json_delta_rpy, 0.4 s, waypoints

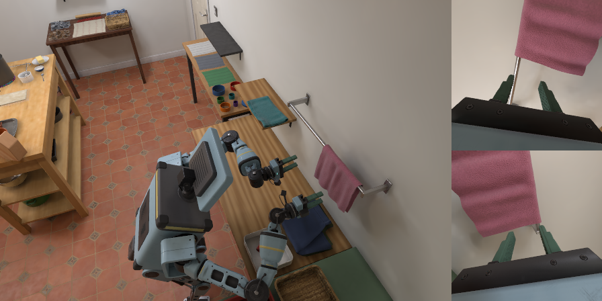R 688 -154 1260, 97 17 17, -17 -3 99, 50. L 649 70 1259, 97 19 18, 17 3 -98, 51. Base. Camera 212 -798 2349, 8 68 -73, 99 -16 -4

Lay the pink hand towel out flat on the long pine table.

{"right": {"position": {"x": -1.1, "y": -0.1, "z": 0.5}}, "left": {"position": {"x": -1.3, "y": 0.0, "z": -0.4}}, "base": {"forward": 0.8, "left": -20.5, "turn_left": -0.4}}
